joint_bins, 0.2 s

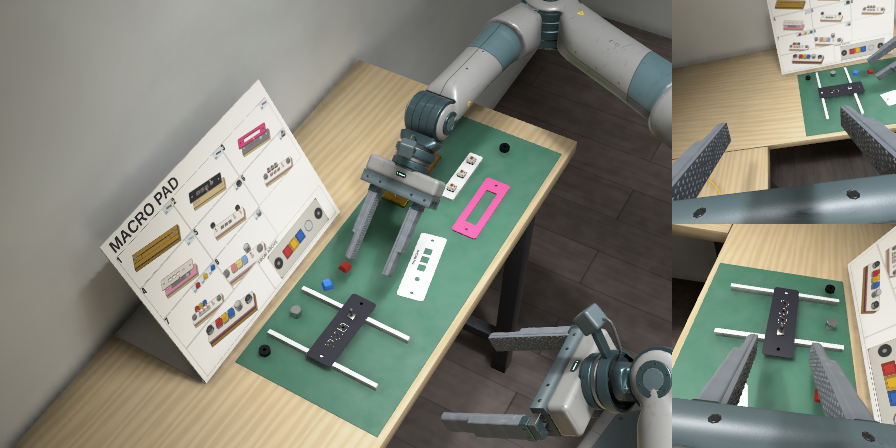R joints 82 68 -84 116 -88 40 -7, 630 -235 85, 46 61 -64, 80 -60 0, 60. L joints 89 50 -44 138 -102 89 48, 534 153 320, 69 -43 -58, -57 -82 -7, 128. Torso joints 564. Base. Camera 721 806 1423, -2 -64 -76, -100 8 -4

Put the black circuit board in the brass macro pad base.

127 119 127 125 118 127 139 120 128 128 128 128 128 128 128 255 128 128 128 128
